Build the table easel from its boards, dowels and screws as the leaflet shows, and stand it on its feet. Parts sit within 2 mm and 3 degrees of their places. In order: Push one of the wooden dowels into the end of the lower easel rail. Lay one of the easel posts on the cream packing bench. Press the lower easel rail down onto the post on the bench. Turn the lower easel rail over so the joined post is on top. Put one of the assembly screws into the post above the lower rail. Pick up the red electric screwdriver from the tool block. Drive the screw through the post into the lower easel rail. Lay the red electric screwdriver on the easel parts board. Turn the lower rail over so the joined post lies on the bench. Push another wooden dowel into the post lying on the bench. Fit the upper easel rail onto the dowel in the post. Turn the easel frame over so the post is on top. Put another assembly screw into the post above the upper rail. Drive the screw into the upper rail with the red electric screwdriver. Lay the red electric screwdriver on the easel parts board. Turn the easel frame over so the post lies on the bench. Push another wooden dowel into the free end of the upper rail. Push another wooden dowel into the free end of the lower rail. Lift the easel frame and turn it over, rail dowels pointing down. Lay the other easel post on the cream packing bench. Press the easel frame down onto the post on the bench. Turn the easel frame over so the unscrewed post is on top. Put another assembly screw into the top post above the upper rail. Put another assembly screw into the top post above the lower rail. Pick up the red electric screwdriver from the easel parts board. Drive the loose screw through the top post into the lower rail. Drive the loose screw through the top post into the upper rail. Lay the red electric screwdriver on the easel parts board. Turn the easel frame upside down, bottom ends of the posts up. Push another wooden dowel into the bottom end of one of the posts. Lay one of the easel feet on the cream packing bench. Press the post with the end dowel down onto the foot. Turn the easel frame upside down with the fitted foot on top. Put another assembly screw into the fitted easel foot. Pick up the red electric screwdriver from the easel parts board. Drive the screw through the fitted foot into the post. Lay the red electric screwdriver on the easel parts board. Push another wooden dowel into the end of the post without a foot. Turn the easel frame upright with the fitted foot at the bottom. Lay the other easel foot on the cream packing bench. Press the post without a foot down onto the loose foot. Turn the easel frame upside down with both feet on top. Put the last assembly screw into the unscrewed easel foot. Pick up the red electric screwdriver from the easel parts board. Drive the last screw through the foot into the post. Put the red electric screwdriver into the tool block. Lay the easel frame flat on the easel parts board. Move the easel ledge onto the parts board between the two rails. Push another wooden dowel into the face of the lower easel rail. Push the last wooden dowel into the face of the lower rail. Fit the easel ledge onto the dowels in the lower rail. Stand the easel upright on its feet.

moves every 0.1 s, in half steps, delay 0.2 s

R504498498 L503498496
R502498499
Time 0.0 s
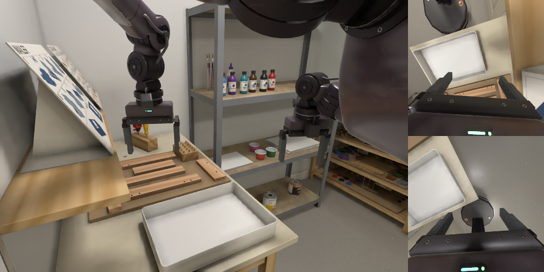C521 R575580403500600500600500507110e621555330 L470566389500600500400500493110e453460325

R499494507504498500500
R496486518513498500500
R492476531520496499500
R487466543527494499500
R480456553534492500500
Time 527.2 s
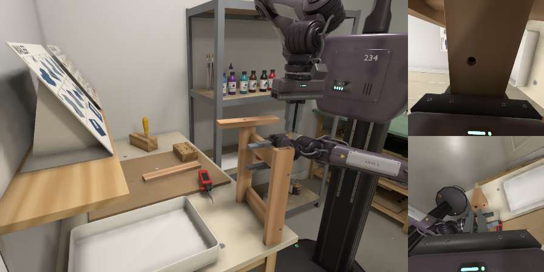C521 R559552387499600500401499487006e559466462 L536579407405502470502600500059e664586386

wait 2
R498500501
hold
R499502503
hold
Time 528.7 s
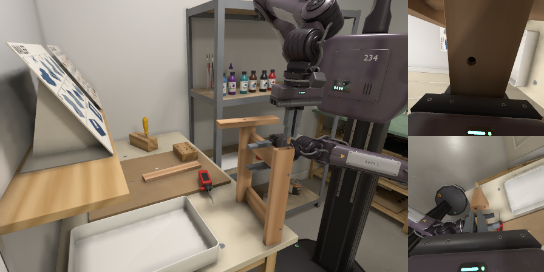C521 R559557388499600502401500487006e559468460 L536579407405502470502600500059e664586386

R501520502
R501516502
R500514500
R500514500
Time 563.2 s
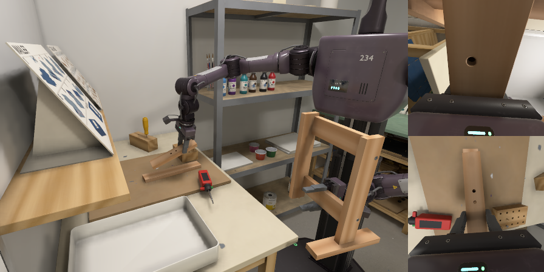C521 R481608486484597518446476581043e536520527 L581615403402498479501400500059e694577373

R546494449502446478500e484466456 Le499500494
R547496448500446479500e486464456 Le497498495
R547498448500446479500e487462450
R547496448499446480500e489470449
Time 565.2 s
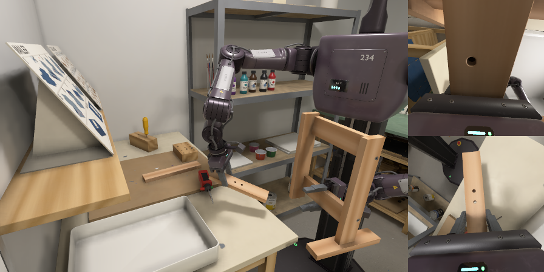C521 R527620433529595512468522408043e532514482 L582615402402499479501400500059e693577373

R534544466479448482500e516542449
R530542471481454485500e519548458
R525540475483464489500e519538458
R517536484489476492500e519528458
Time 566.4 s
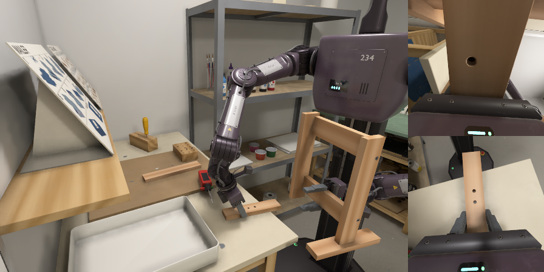C521 R537642422541591512526501403043e540532466 L582615402402498479502400500059e693577373

hold
hold
hold
hold
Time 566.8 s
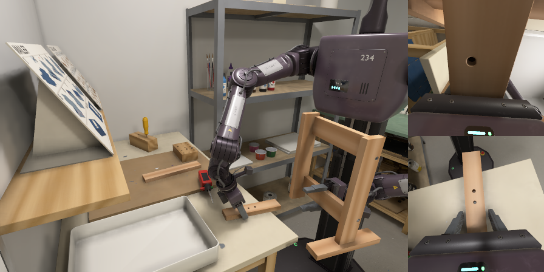C521 R537643422541590512526501404060e540532466 L582615402402499479501400500059e693577373

hold
hold
R500498504
hold
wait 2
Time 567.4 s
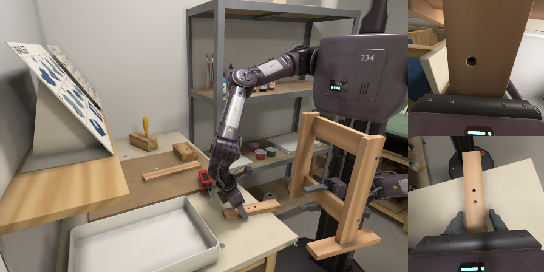C521 R537643422541590512526501403060e540532466 L582615402402499479501400500059e694577373

R504490503
R504482503
R502466504
R504452503498500501460
R505434502500502504460
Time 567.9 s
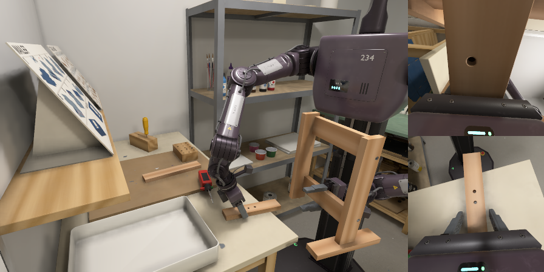C521 R537640422541591512526501403060e538529468 L582615402402498479501400500059e694577373

R509422504501506506460
R509410504498508510500
R512404505499510512460
R514400504500512513460
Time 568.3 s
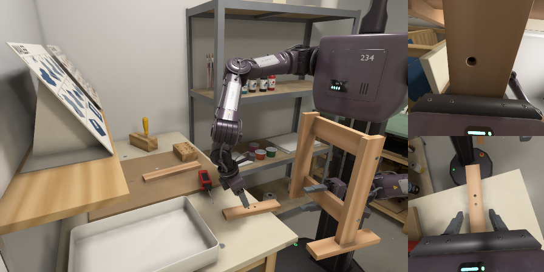C521 R538625422537592510523501403050e533518477 L582615402402498479502400500059e694577373

R515400503498512514471
R513400502498512514500e500434534
R514400504498512514500e508422523
R515400503500512513500e513420520
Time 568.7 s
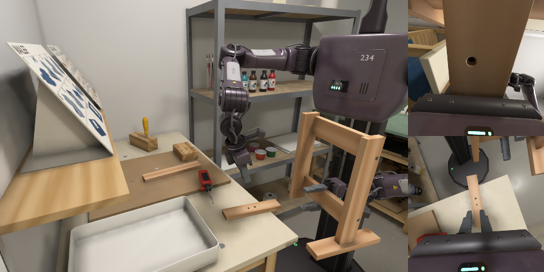C521 R541603423527596506514502401003e531505488 L582615402402498479502400500059e694577373

R515400503500512513500e516426518 L496496500
R514398504498512514500e523426517 L477490499
R514398504498512514500e530420514 L453484497
R512400505501512515500e537420510 L426490496
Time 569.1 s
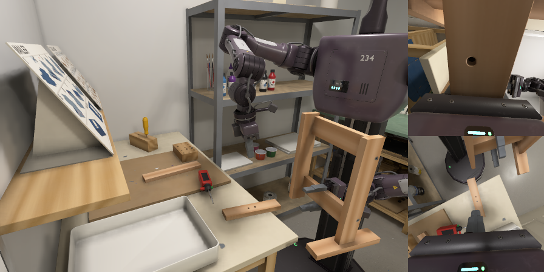C521 R543581423517599503504502400000e535488494 L581615402402499479501400500059e692577373

R512402505501510515500e543422509 L405504496
R512412505499510512500e541432510 L397510493
R512426505498508510500e540442508 L397510493
R509450504499506507500e530462502 L407510495
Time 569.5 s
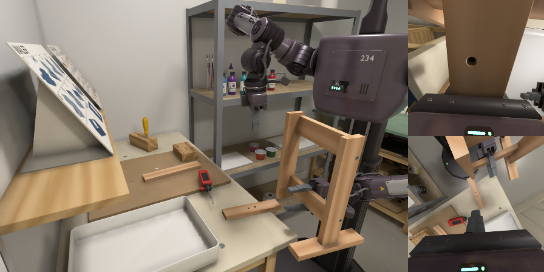C521 R545559424505600501496501400000e544471498 L563615401402498479502400500059e680581376

R506468503500504504500 L420508494498498496500
R504484500 L445506495
L470502498
L488498499499500498500
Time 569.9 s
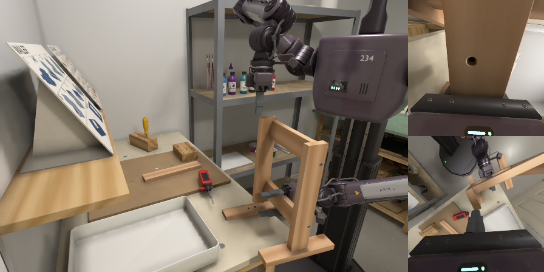C521 R546550424500600500491500400000e548465499 L543618399402499479501400500059e667584381

hold
hold
hold
hold
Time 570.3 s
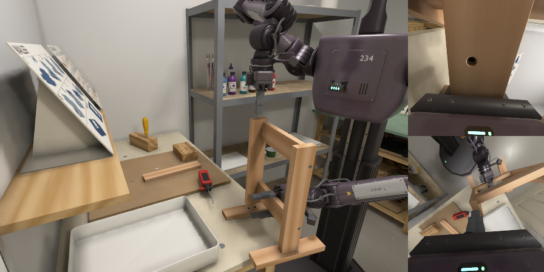C521 R547549424501600500491500400000e548465499 L540618398402499479501400500059e666584381

hold
hold
R504500500
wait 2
R503498501
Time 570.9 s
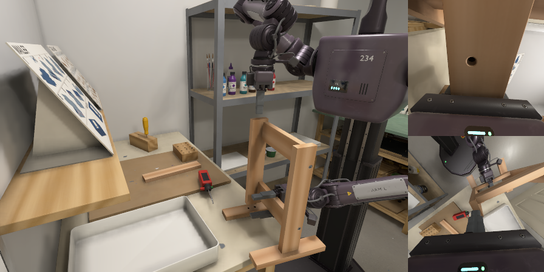C521 R546550424501600500491500400000e548466498 L540619399402499479501400500059e666584381

hold
R505500502 L503498501
R508502503 L501500502497500499500
R513504502 L501502502
R517508502 L501504502497500499500
R519512501499500503500 L502504499
R517514502 L502506499496500497500
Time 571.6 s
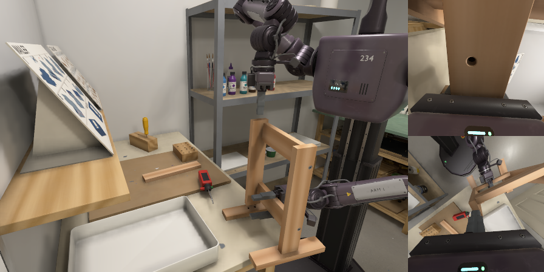C521 R548551424501600500491500400000e548466498 L540620399402498479502400501059e665584382

R513512502 L503504501
R507512501 L501504502
R503510501
R504508503 L502500499
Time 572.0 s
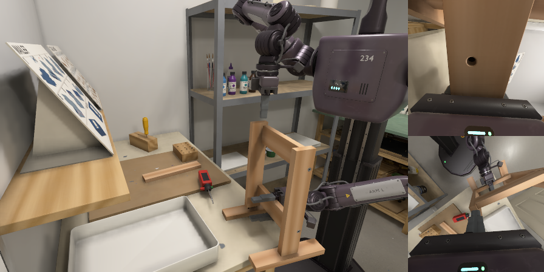C521 R550554425500600500491500400000e547467498 L540621399402498479502400502059e664584383

R504506503
L503498501497500499500
R503500501
hold
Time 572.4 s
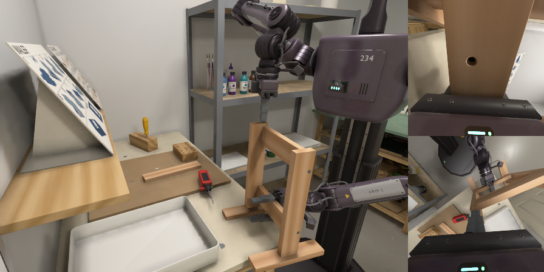C521 R550556425500600500491500400000e546468498 L540622398402498479502400501059e664585384

hold
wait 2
R503500501
R503502501
R503504501
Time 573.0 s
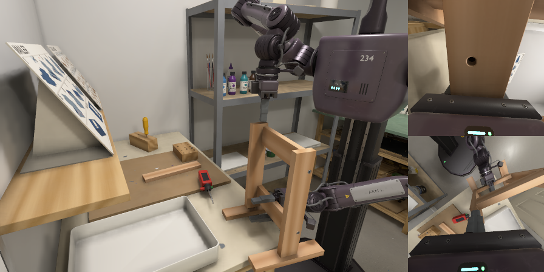C521 R550556425500600500491500400000e546468498 L540622398402498479502400501059e664585384

R504504503
R504506503
R503506501 L503498501
R504506500
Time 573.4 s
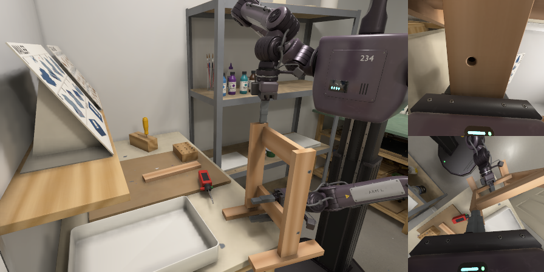C521 R550557425499600500491500400000e546469498 L540622398402498479502400501059e664585384

R504510500 L503498501
R503514501 L501500502
R503516501 L501500502
R503518501 L501498502
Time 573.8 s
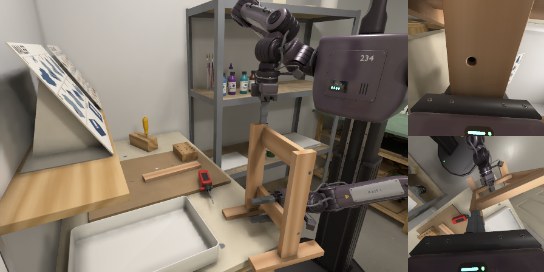C521 R550558425499600500491500400000e545469497 L540623398402498479502400501059e664585384

R503520501 L501498502
R503522501 L501498502
R503524501
R504526503
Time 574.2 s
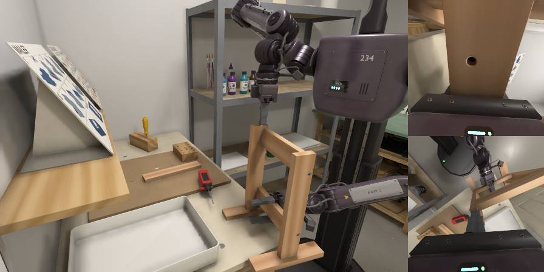C521 R550559424499600500491500400000e545469497 L540624398402498479502400501059e664585385

R504528503
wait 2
R502522504
R502512504
R502496504
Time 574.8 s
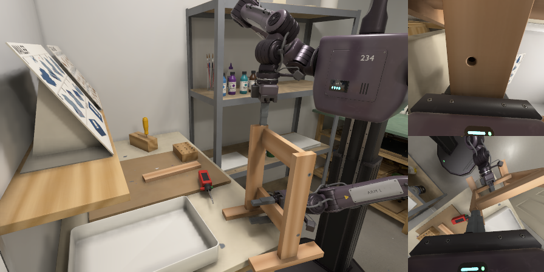C521 R550559424499600500491500400000e545470497 L540624398402498479502400501059e664585385

R503478505500502500520e508488507
R497472515500506500500e508486516
R491484530500510500500
R482516543500516500500
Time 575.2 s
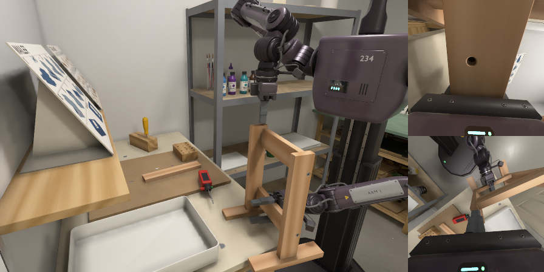C521 R550556426500600500489500401000e546468499 L540624398402498479502400501059e664585384

R472544555498522501500
R468560564500524500500
R466568568500526500500
R466570568500526500500e488540549
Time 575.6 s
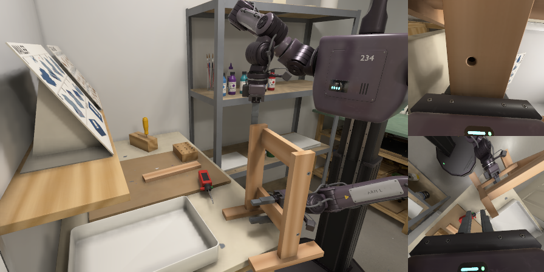C521 R543564437500600500474500403020e543474509 L540624398402498479501400501059e664585384

R468570569500526500500
R467568567501526502500e488556551
R467570567501526502500e488566551 L503492501
R466570565501526502500e494568553 L503474501505500502500
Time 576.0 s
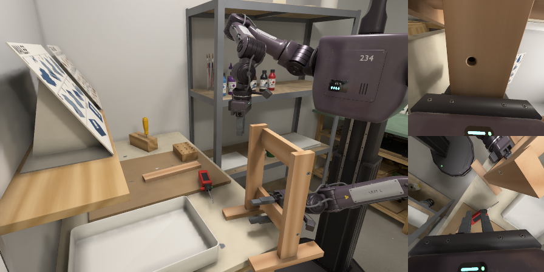C521 R535580452500600500455500411020e540485521 L540624399402498479501400501059e664585384

R467568567501528502500e501568549 L501452502515500503500
R469568566500528500500e507566548 L501430502532500506500
R469568566500526500500e513560545 L502418504544500511500
R467568567499526503500e517560541 L502418504550500514500
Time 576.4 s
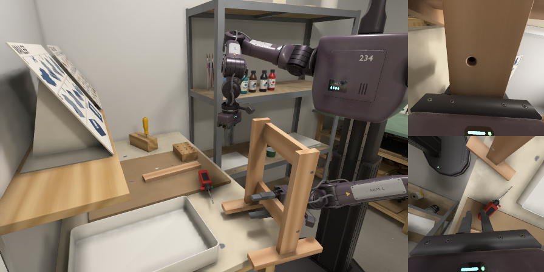C521 R527596466501600500438500422020e540500534 L539615399402498479504401487059e667584381

R467568567499526503500e519552540 L501426506549500512500
R466564568500526500500e518540534 L500440504549500512500
R465556570500526500500e517532527 L500456504549500512500
R461544572501526502500e518522526 L503476505549500512500
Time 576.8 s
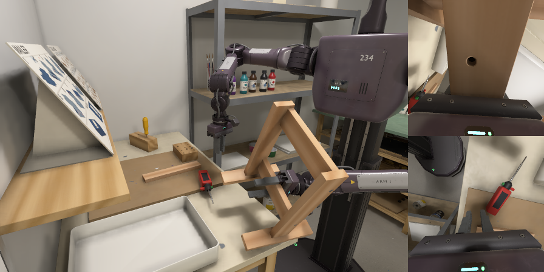C521 R518611481501600500423500436020e545511543 L539600400403496478516416447059e671583381

R460530575501526502500 L502480504549498512500
R460516580500526500500 L503484505549500511500
R459504585498526501500 L501478506546500510500
R456492589501526502500 L502476504545500508500
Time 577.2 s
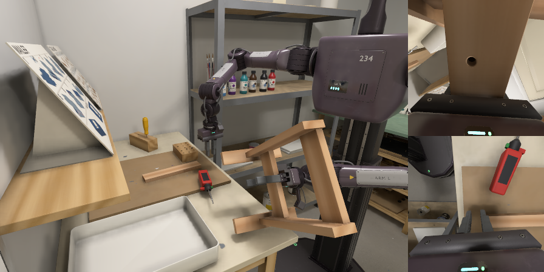C521 R509619498501600500412501453020e550515549 L539596401403494476524449417059e673586386

R454486589501528502500 L500472504546500510500
R453484588500526500500 L502462504547498512500e499504523
R453484588500526500500 L503454505549498511500e498504522
R458484579501524502500 L500442504548500509500e498504522
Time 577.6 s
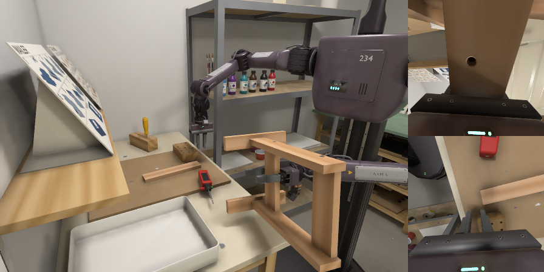C521 R498617518501600499404500471020e554516554 L538591402404494473528490405059e674588392

R467486567501520502500 L500434504546500510500e497504524
R479488545501514502500 L502428504547500512500e493504526
R489492526500508500500 L503432505548500513500e493504529
R498496513 L502442504548500513500e490504532
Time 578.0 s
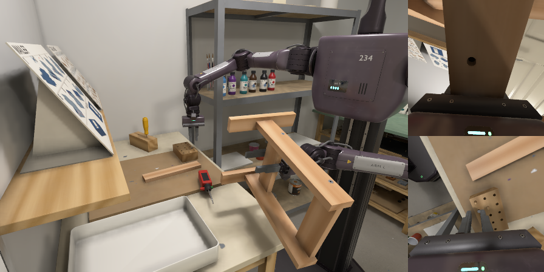C521 R489615532500600499401500486020e554516554 L538578403405495470527532409059e675589398

L503456505549500511500e491504534
L503470505550500510500e492502536
L501482506551500512500e494502537
L500496504549500512500e496500536
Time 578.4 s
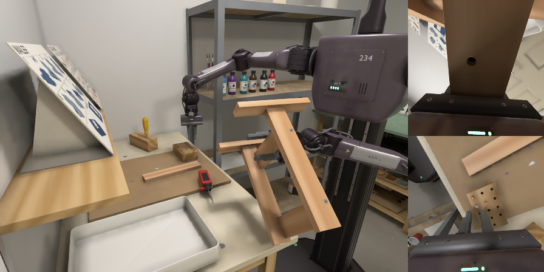C521 R488615534500600499401500488020e554516553 L537568404405497469521570431059e674589406

L503508505549500511500
L503520505550500510500
L503528505550500510500
L503532505545500508500e503498528
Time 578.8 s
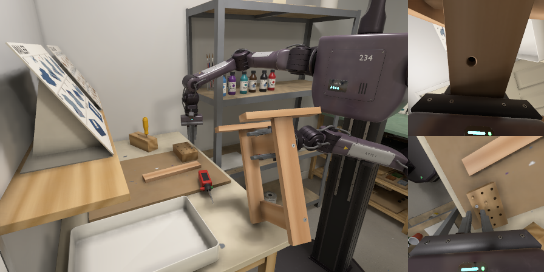C521 R488615534500600499401500488020e554516553 L537571405405499468510593466059e675589414

L503532505537500506500e502498521
L503526501524500503500e500498513
L505520502514500502500e500500509
L504514500e497500504
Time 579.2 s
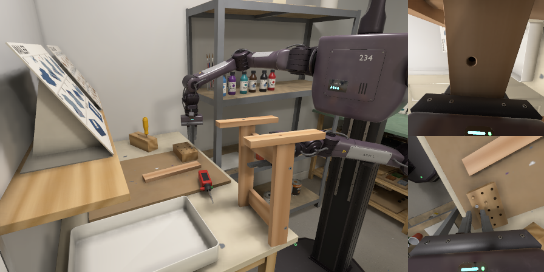C521 R488615534500600499401500488020e554516553 L536578406405501468503600495059e677589419

L504510503e496500502
L502508504e496500500
Le496502500
hold
hold
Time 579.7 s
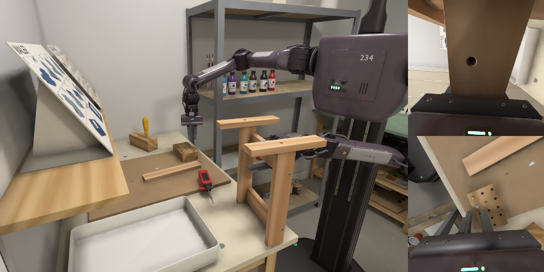C521 R489615534500600499401500488020e554516553 L537579405405502468502600499059e677589419

R500502500
R500508500 L502510504
R500520500503500501500 L502512504
R499528498 L503514505496498500500
R497534499 L503514505
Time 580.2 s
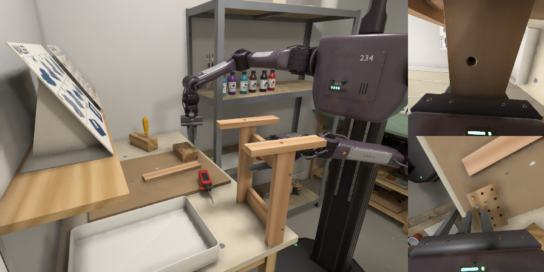C521 R488616534500600499401500488020e552516552 L537579405405502468502600500059e677589419

R498536501 L501516506
R500532500
R500524500
R502514499
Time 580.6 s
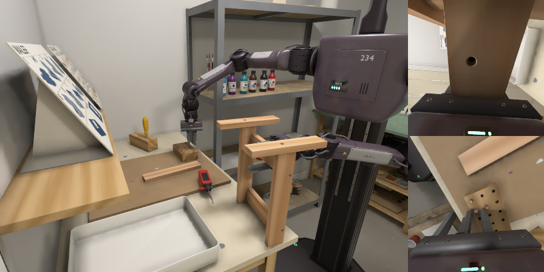C521 R488624533500600501401500488020e549517549 L537579405405502468502600500059e677589419

R503508501
hold
hold
R500498500500500500480
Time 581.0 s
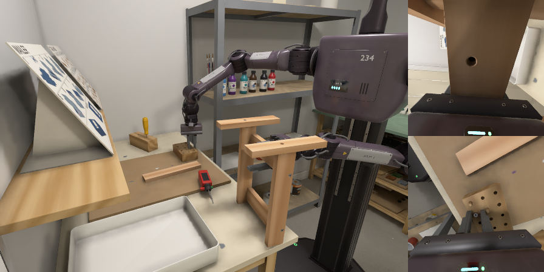C521 R488628533500600500401500488020e548517548 L537579405405502468502600500059e677589419

hold
hold
hold
hold
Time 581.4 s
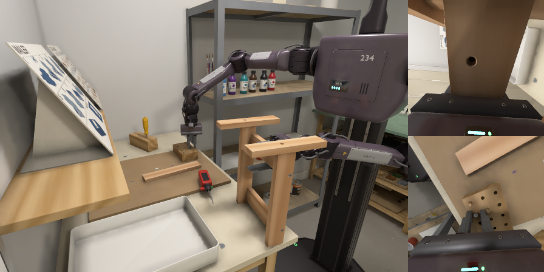C521 R488627533500600500401500488020e548517548 L537579405405502468502600500059e677589419

hold
hold
hold
R500490500
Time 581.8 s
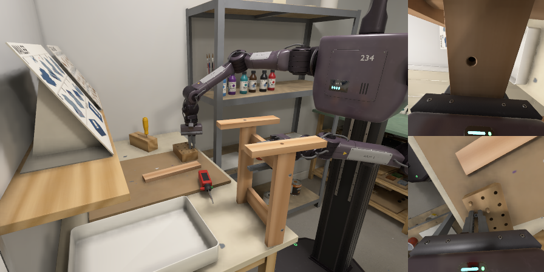C521 R488627533500600500401500488008e548517548 L537579405405502468502600500059e677589419

R500480500
R502464499
R502450499
R498440496
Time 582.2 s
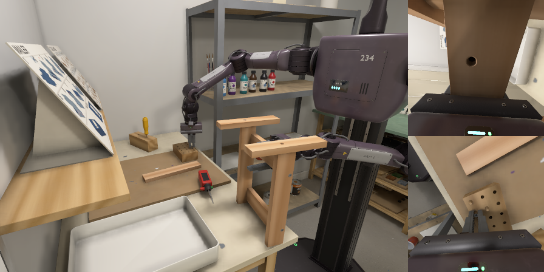C521 R487623533500600500401500488008e550517549 L537579405405502468502600500059e677589419

R491434491500500500500
R478436475
R464442462
R456446446
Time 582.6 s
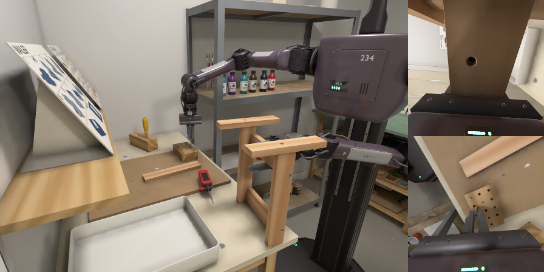C521 R485610531500600500401500488008e551515551 L537579405405502468502600500059e677589419

R457450435
R472450429
R489446427
R509444427e490474481
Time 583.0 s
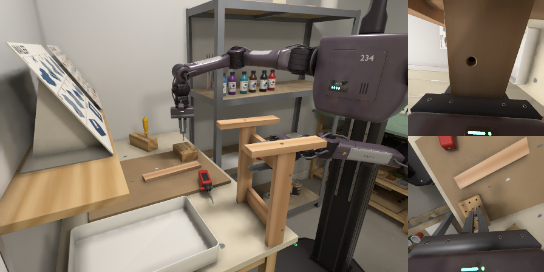C521 R476598517500600500401500488008e543512541 L537579405405502468502600500059e677589419

R527444427e498466492
R542442426e503460496
R550442424e503452492
R553440425e502446487
